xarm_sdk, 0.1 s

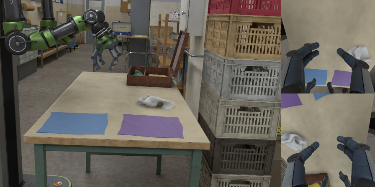R 459 -80 1042, 0 0 -100, -100 5 0, 46, tips 0 -32 146, 12 31 147, -12 31 147. L 460 80 1042, 0 1 -100, 100 7 0, 46, tips 0 32 146, 12 -31 147, -12 -31 147. Base. Camera 682 -1537 1286, -3 97 -25, 100 4 5
right.set_servo_cartesian([459.4, -80.3, 1042.4, 179.9, 0.2, -93.1])
right.set_gripper_position(309)
right.move_thumb(0.0, -32.1, 145.6)
right.move_index(11.5, 30.8, 146.6)
right.move_middle(-11.5, 30.9, 146.7)
left.set_servo_cartesian([459.9, 80.3, 1042.0, 180.0, -0.3, 94.2])
left.set_gripper_position(309)
left.move_thumb(0.0, 31.9, 145.6)
left.move_index(11.5, -30.9, 146.8)
left.move_middle(-11.5, -31.1, 146.9)
base.move(0.0, 0.0, 0.0)

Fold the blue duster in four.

right.set_servo_cartesian([458.4, -80.9, 1042.8, 180.0, 0.2, -93.1])
right.set_gripper_position(312)
right.move_thumb(0.0, -32.6, 145.7)
right.move_index(11.5, 30.5, 146.6)
right.move_middle(-11.5, 30.8, 146.7)
left.set_servo_cartesian([459.0, 79.6, 1042.5, 179.9, -0.3, 94.2])
left.set_gripper_position(312)
left.move_thumb(0.0, 31.2, 145.6)
left.move_index(11.5, -31.1, 146.8)
left.move_middle(-11.5, -31.3, 146.9)
base.move(-44.4, -29.3, 0.7)
